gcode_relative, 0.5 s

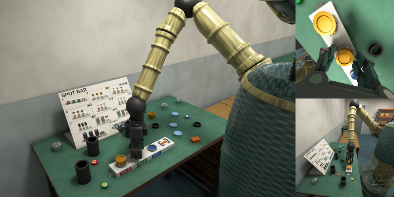R 576 -50 861, 0 0 -100, 42 -91 0, 58. Base. Camera 111 634 1496, 47 -78 -41, -86 -51 0

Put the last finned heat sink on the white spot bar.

G91 G1 X10.8 Y-25.0 Z45.3 A0.0 B0.0 C0.0 S66.2
